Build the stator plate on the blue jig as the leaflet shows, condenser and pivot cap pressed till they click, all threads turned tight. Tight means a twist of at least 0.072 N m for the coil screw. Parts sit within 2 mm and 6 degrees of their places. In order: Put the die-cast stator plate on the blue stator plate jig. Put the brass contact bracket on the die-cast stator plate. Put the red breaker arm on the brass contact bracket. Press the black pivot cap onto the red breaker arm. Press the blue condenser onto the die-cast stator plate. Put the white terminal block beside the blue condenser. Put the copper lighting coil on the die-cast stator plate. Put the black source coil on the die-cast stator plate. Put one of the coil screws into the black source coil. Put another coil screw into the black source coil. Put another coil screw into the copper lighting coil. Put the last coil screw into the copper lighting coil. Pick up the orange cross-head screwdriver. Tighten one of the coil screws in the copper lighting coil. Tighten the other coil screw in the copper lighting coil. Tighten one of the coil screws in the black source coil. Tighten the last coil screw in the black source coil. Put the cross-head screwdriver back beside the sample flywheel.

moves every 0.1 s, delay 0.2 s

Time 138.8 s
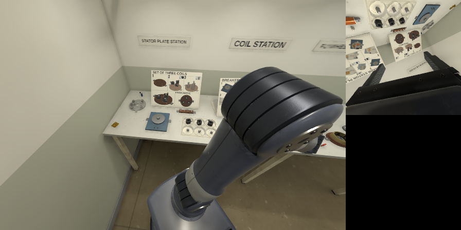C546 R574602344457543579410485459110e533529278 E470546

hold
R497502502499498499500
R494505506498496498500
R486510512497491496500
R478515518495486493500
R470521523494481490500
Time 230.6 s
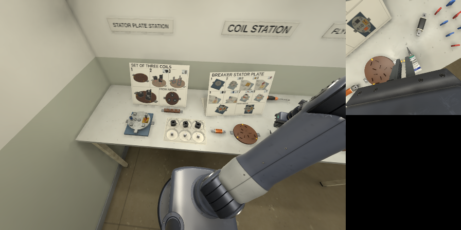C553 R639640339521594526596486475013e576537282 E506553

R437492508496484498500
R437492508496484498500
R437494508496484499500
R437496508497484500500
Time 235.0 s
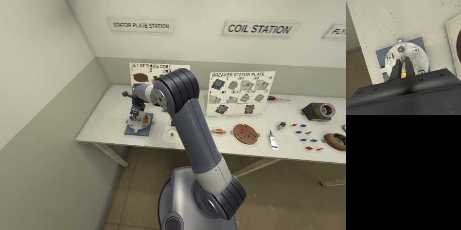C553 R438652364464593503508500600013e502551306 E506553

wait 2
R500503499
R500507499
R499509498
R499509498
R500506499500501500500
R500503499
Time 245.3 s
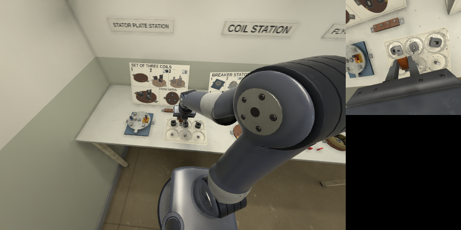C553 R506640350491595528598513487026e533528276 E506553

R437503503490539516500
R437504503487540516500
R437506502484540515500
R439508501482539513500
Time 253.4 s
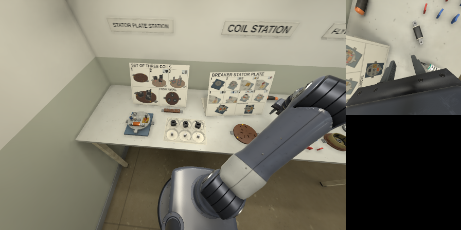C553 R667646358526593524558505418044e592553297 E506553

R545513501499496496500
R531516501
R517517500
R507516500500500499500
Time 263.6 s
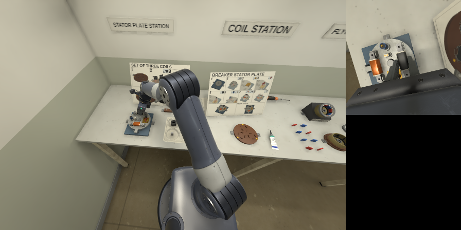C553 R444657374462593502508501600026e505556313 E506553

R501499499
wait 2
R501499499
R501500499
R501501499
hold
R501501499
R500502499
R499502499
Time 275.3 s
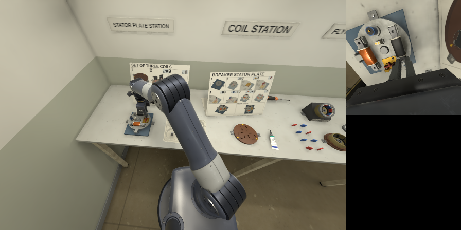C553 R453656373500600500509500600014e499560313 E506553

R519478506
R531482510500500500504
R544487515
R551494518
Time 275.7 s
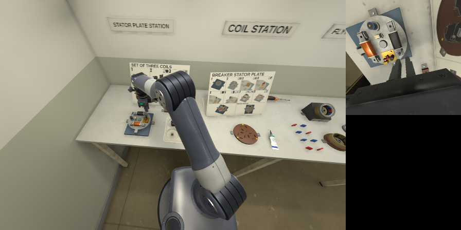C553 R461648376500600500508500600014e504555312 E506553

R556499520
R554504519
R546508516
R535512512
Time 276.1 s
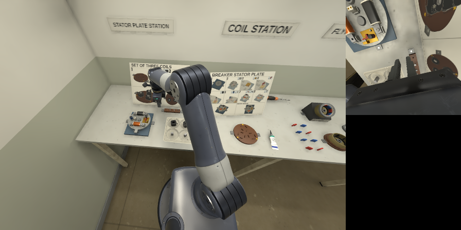C553 R483648384500600500509500600018e515553315 E506553

R522517507
R511520502
R505520500
R502517499
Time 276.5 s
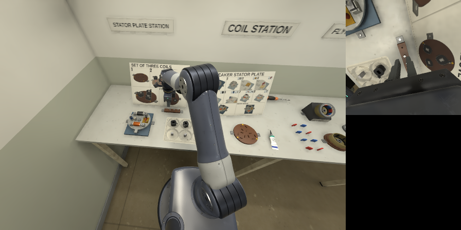C553 R494656388500600500508500600018e519555319 E506553

R501511499
R500507499
hold
hold
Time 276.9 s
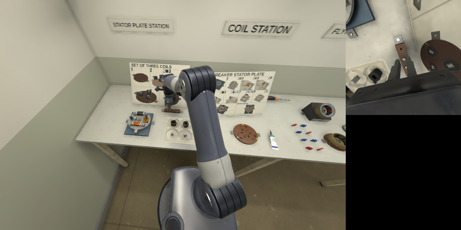C553 R494661388500600500508500600018e518557321 E506553

R501499499
hold
R501499499500499500500
hold
hold
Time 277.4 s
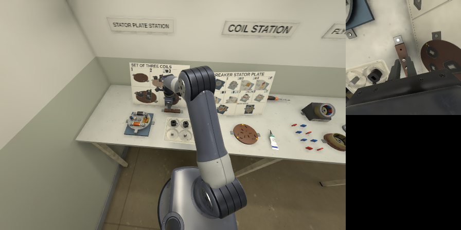C553 R494661388500600500508500600018e518558321 E506553

hold
R502500499
R503500499
R503502499
R503504499
R503506499
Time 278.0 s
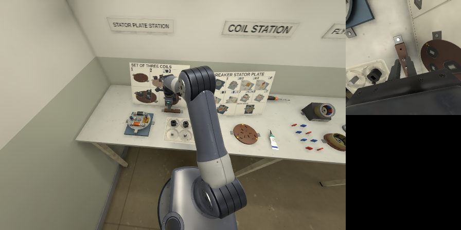C553 R494662388500600500508500600018e518558322 E506553

R503507499
R502506499
R501503499
hold
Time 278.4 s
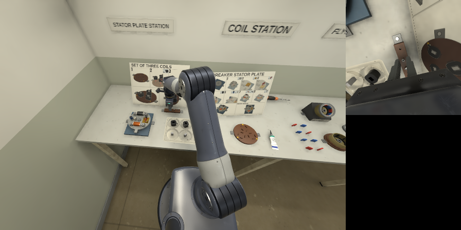C553 R495665388500600500508500600018e518559323 E506553

hold
R501499499500500500482
hold
hold
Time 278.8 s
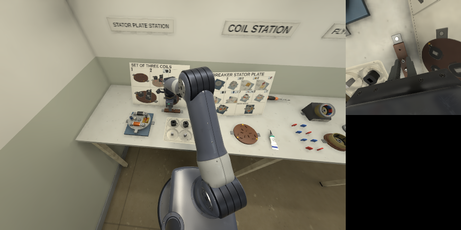C553 R495665388500600500508500600018e518559323 E506553

hold
hold
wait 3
R501497499
R501493499
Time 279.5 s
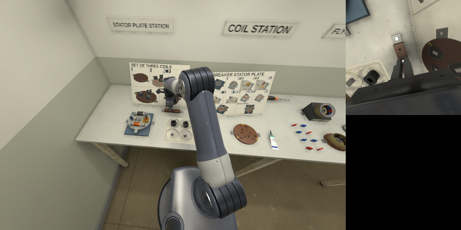C553 R495665388500600500508500600008e518559323 E506553

R501486499
R500479499
R500470499
R498465498
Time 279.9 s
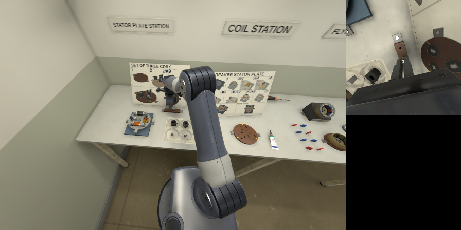C553 R495660388500600500508500600008e519557321 E506553

R489467496
R478473494
R465480492
R455487489
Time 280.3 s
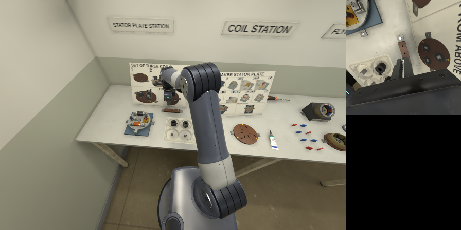C553 R488645387500600500508500600008e518552316 E506553

R446492487
R443496486
R442499486
R443501486
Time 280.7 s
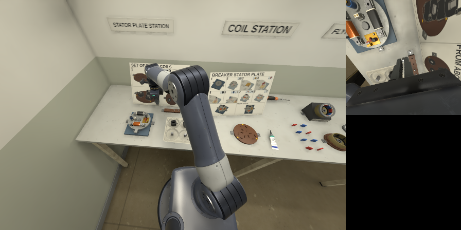C553 R468643382501600500508500600008e508555314 E506553

R444503486
R448506487
R457509490
R468512492
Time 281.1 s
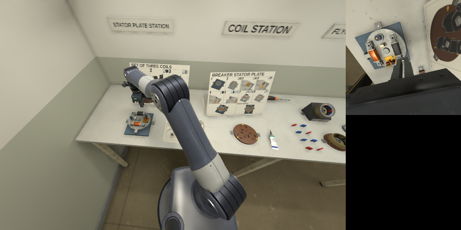C553 R441645376501600500508500600008e495563314 E506553

R482514495
R492514497
R499510499
R501506499
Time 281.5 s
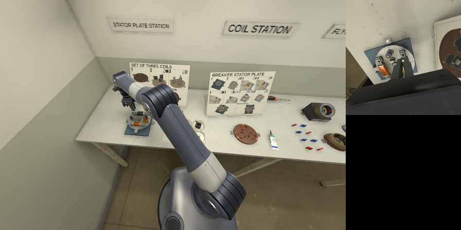C553 R434651374500600499508501600008e489570314 E506553

hold
R501500499
hold
hold
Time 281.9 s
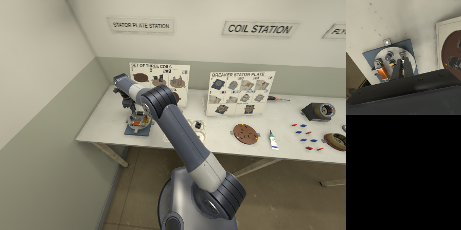C553 R434652374500600500508500600008e489570314 E506553

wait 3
R501500500
R501502500
R501503499
R501502499
R501501499
R501501499
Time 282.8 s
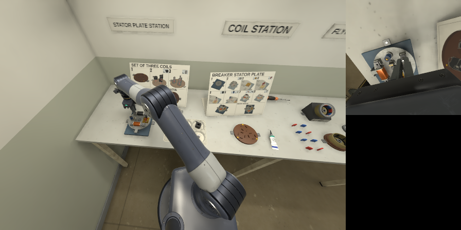C553 R434653375500600500508500600008e489571315 E506553

R501502499
R501502499
hold
hold
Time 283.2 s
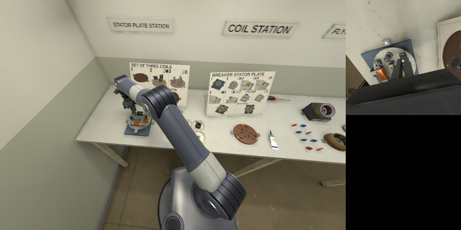C553 R434655375500600499508500600008e488571315 E506553

hold
R501500499
R501502499
R501504499
R501505499
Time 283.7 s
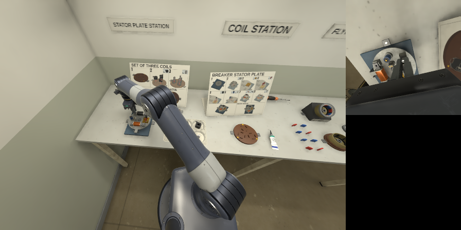C553 R434655375500600500508500600008e488571315 E506553

R501505499
R501505499
R501506499
hold
hold
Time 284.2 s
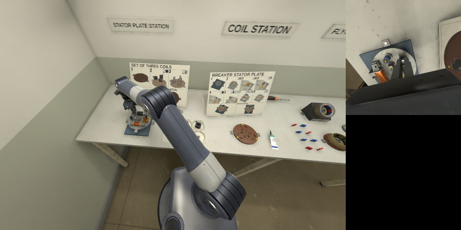C553 R434656375500600500508500600008e488572315 E506553

R501502499
R501499499
R501498499
hold
R502499499
R501500500
R501500500
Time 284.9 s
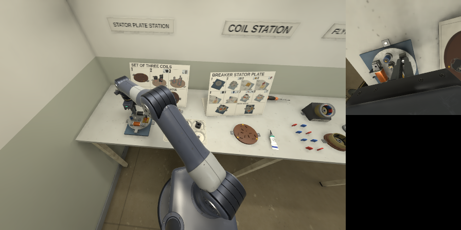C553 R434656375500600500508500600008e488572315 E506553

hold
hold
R500499499
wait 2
R501500498
hold
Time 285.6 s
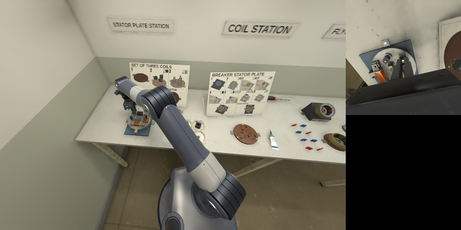C553 R434656375500600500508500600008e488572315 E506553

hold
hold
R502499500
hold
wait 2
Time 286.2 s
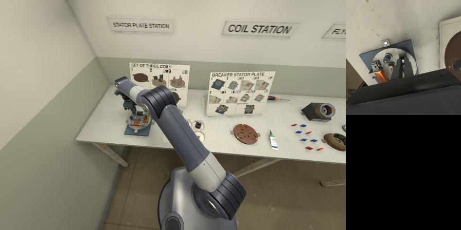C553 R434656375500600500508500600008e488572315 E506553

hold
R500499500
hold
hold
R501500499
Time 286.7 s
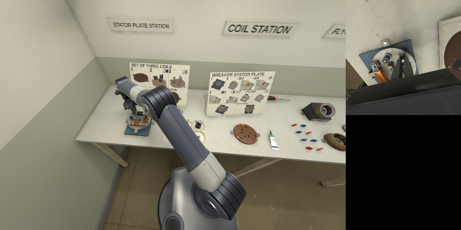C553 R434656375500600499508501600008e488572315 E506553

R501501499
R501502499
R501502499
hold
hold
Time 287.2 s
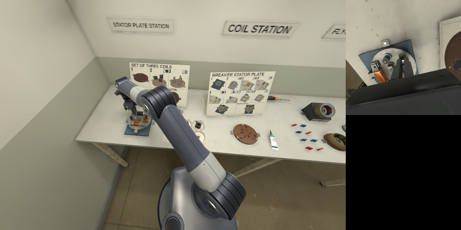C553 R434657375500600500508500600008e488572315 E506553

R500501499501500500510
R500501499501500500506
hold
hold
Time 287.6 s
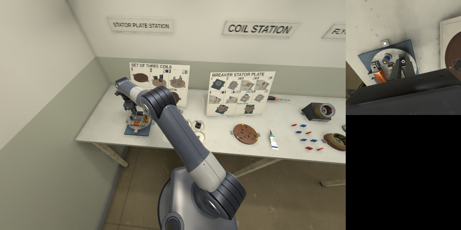C553 R434658375500600500508500600014e488572315 E506553

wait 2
R501496499
R502492500
R504486500
R508480501501500501500
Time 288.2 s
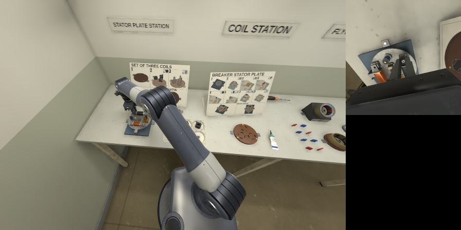C553 R434656375500600500508500600014e488571315 E506553

R519478503503500503500
R531480506505501504504
R544485509506501504500
R554490512506500503500
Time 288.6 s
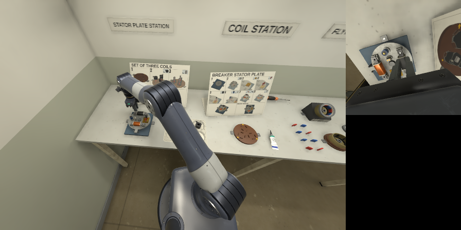C553 R442648376497600505508496600015e495562312 E506553

R558495512504500502500
R560497511503500501500
R558500510501500499500
R559501510498500498500
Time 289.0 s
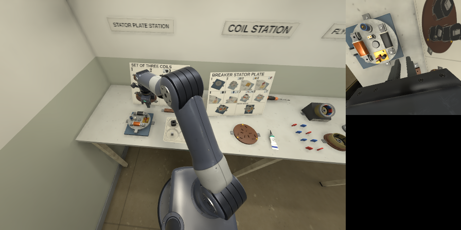C553 R466646382493599511509489599018e509551310 E506553

R558504509496500497500
R556506508494500496500
R548510506494500496500
R537514505495500497500
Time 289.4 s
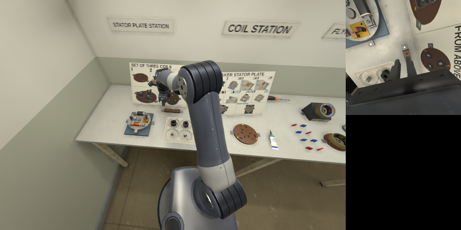C553 R490648386497600506508494600018e519549313 E506553

R522518502496500498500
R512520501
R504519500
R502517499
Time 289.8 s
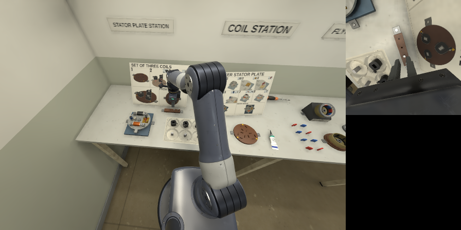C553 R501655388500600500508500600018e522553319 E506553

R501512499
R501507499
hold
hold
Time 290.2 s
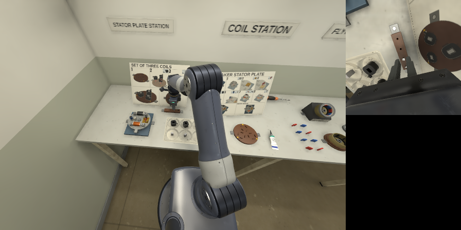C553 R502661388500600500508500600018e522555321 E506553

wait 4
R501500499
R502501499
R503503499
R503504498
R503506498
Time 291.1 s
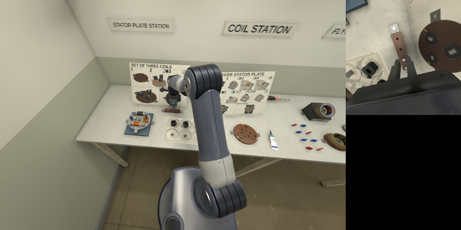C553 R502662388500600500508500600018e522556321 E506553

R502507499
R501505500
R501503499
hold
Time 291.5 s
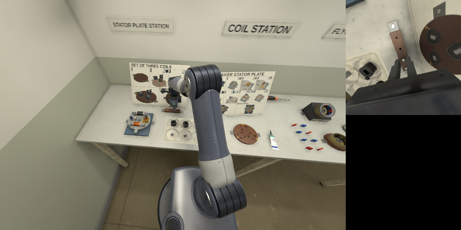C553 R503665388500600500508500600018e522557322 E506553

hold
R500499499500500500482
hold
hold
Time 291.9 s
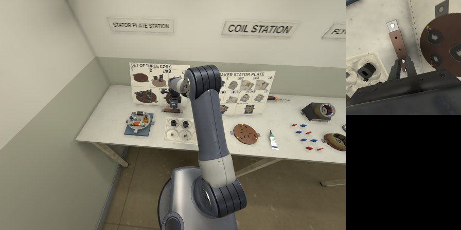C553 R503665388500600500508500600014e522557322 E506553

hold
hold
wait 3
R501496499
R501493499
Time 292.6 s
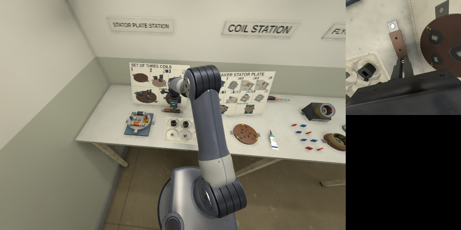C553 R503665388500600500508500600008e522557322 E506553

R501486500
R501478499
R500469499
R497465497
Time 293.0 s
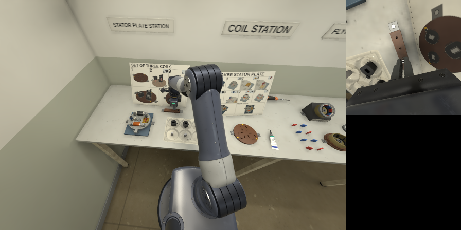C553 R503660388500600500508500600008e523555320 E506553

R488468493
R478472488
R466480482
R455486476
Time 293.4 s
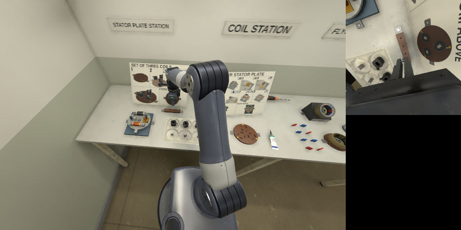C553 R497646385500600500508500600008e522549314 E506553

R449492473
R448495473
R446497472
R446499471
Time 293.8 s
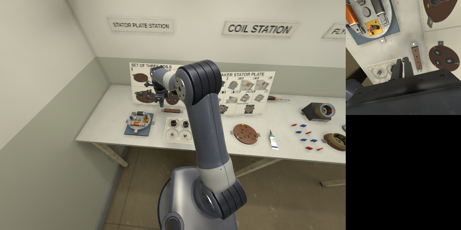C553 R473642373500600500508500600008e513547308 E506553

R446501472500500500500
R447502472
R448504473
R451507474
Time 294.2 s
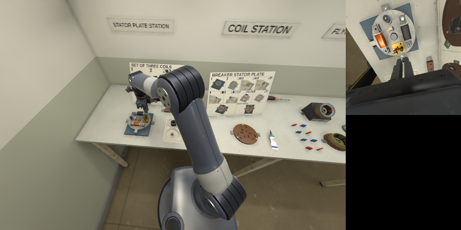C553 R452643362501600500508500600008e502550303 E506553

R460511478
R471513484
R484514491
R494514496
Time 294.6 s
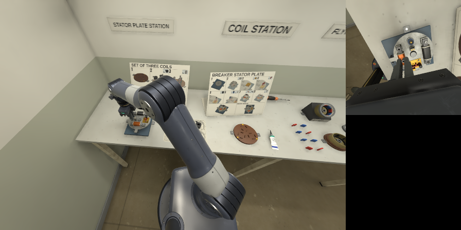C553 R434648353500600500508500600008e492555301 E506553

R499510499
R500507499
hold
hold
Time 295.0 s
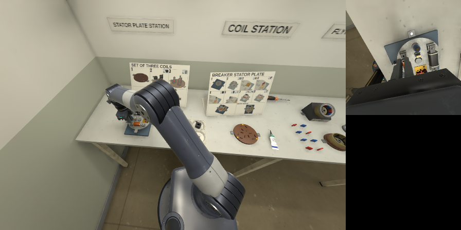C553 R432652352500600500508500600008e490557302 E506553

hold
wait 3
R501501500
R500503500
R500503500
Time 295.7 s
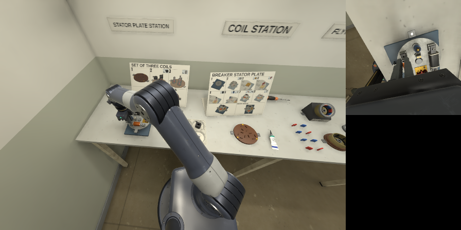C553 R432653352500600500508500600008e490557302 E506553

R501501500
R501501499
R501502499
R501502499
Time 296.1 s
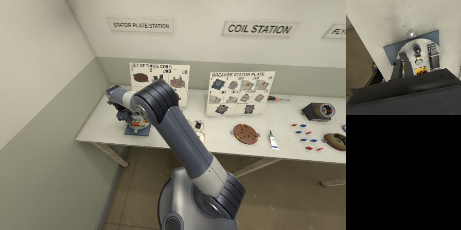C553 R432654353500600500508500600008e489558302 E506553

R501502500
hold
R501500499
hold
